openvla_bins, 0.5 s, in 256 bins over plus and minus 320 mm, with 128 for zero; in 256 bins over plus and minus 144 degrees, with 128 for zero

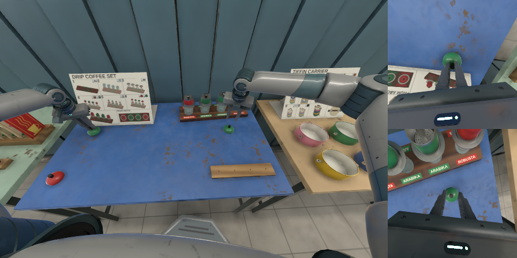R 217 -64 729, 8 49 87, 94 26 -23, 36. L -587 -10 735, -7 50 86, -94 26 -23, 14. Base. Head 7 49. Camera 601, 0 -66 -75

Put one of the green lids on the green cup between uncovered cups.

127 132 130 128 128 128 71 168 99 111 128 128 128 0 128 128 128 128 128
